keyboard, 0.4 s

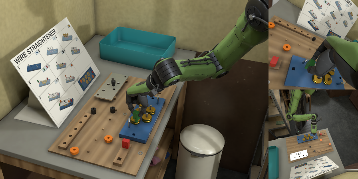R 22 704 919, 0 100 0, -81 0 59, 8, tips 15 30 124, 15 62 125, 7 45 63, -11 43 55. Base. Camera 808, 1 55 83, 100 -2 0

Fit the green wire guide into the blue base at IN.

> a4 f11 s12 q7 x8 B 0 0 0.1
